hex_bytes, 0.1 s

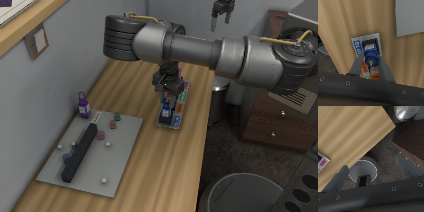R 308 611 1231, 0 100 0, 68 0 73, 110. L 49 711 782, 0 100 0, -79 0 61, 34. Base. Camera 815, 2 68 73, 100 -3 0

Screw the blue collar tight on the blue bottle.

8008008008008008000008047FD80080180255AB1A800800800
